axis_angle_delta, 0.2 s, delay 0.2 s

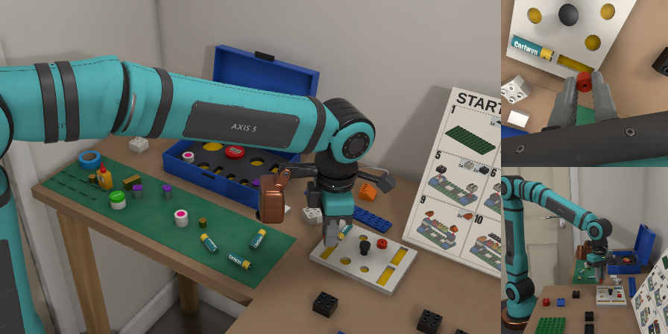R 542 -296 841, 0 1 -100, -80 -60 -1, 18. Camera -196 -624 1582, 67 45 -59, 56 -83 0

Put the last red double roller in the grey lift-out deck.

position: 0.6 -3.6 -1.7; rotation: -0.12 0.02 -0.99 6.2; gripper: 1.0
